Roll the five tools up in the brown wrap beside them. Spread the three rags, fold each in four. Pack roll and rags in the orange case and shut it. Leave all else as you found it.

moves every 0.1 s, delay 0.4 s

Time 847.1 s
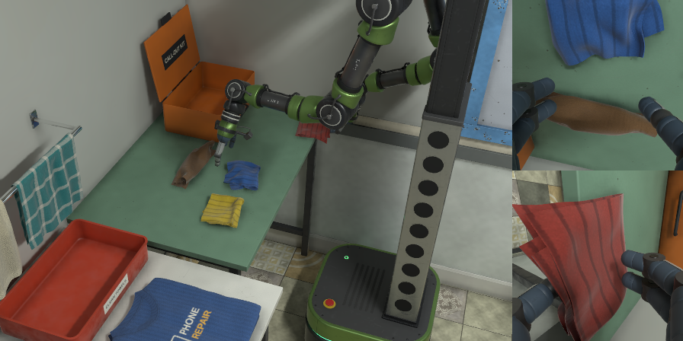C538 R568843774423561520441421515045t500469645i512531646m488531646e663748730 L478823699485597520466514407079t500549645i512452646m488453647e565754661

R501499499500500499500t500501500i500498500m500499500
R502500499500500497500t500506499i500494499m500494499
Rt500503500i500496500m500496500
R501500500499500498500t500504499i500496499m500496499
R502501500499500498500t500510498i500492498m500492498
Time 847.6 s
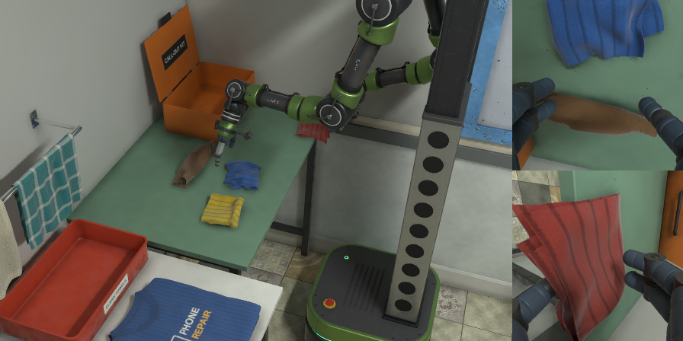C538 R568842774424562519440421515050t500466645i512532647m488533647e663747730 L478823699485597520466514407079t500549645i512452646m488453647e565754661

R502501499499500497500t500504501i500495500m500495500
R502501499t500503501
R502500499500500498500
R502501500500500498500t500509497i500493498m500493498
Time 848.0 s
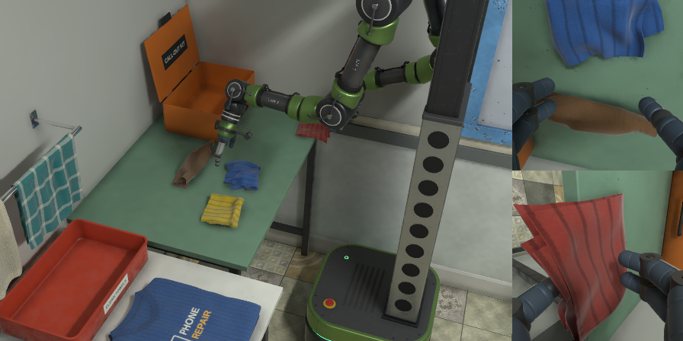C538 R568842774426564519438423516040t500471645i512527646m488528646e663748731 L478823699485597520466514407079t500549645i512452646m488453647e565754661

R503502500499500497500t500504500i500495500m500496500
Rt500503501m500496501
R501500499500500498500t500501502i500498501m500498501
R501500499500500498500t500503501i500496501m500496501
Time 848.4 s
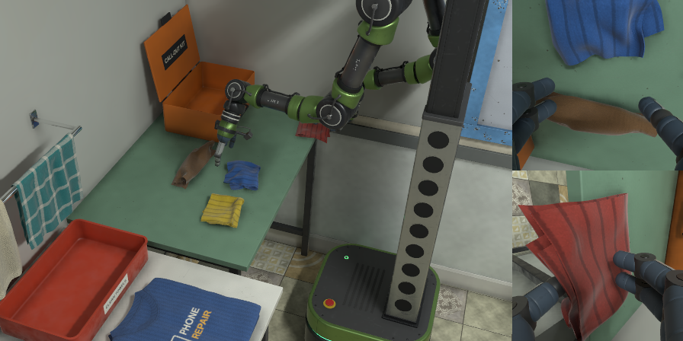C538 R569843774428567518435426516028t500477645i512522646m488523646e663748731 L478823699485597520466514407079t500549645i512452646m488453647e565754661

R502500499499500497500t500505500i500496500m500495500
Rt500503499i500499499m500498499
R501500500500500498500t500508497i500494498m500494498
R501500500500500498500t500501500i500499500m500499500
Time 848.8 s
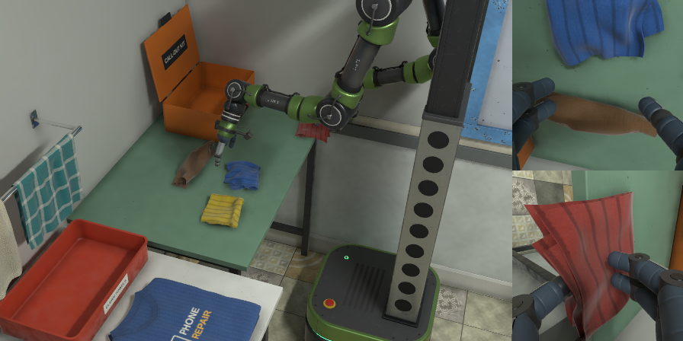C538 R569844774430569518433428517020t500481646i512517647m488518647e662748732 L478823699485597520466514407079t500549645i512452646m488453647e565754661

R501500499499500497500t500507497i500494498m500494498
R503501499499500497500t500513494i500490496m500489496
R503501499t500518491i500486494m500486494
R503501499
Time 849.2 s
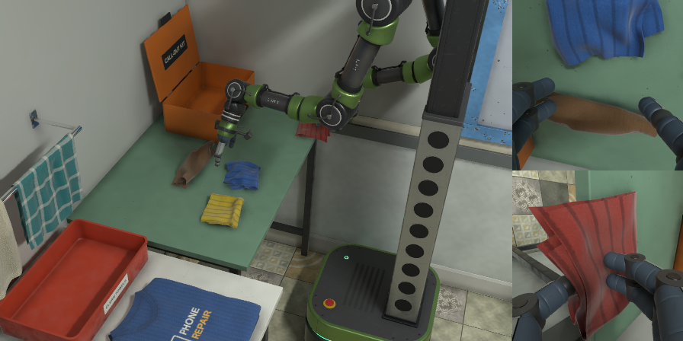C538 R570844774432571517431430517010t500487644i512513646m488514646e662749732 L478823699485597520466514407079t500549645i512452646m488453647e565754661

Rt500513494
hold
hold
R501500500m500488496
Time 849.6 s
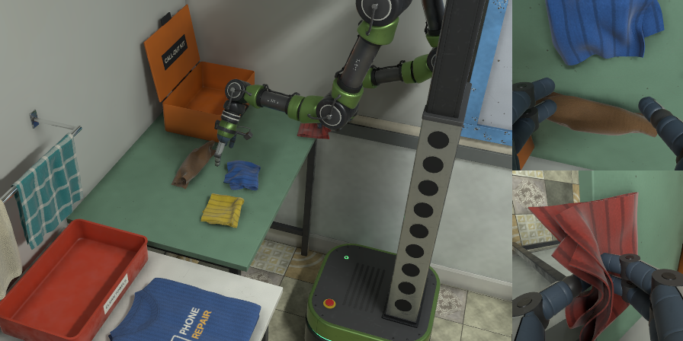C538 R570844773434573517429432518001t500492642i512509644m488510644e661749733 L478823699485597520466514407079t500549645i512452646m488453647e565754661

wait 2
Rm500488495
Ri500489496
R499494500500501500500
R496488501500502500500
R494484502500502500500t500514493i500488495
R493482502500503500500m500488495
R492481502500503500500
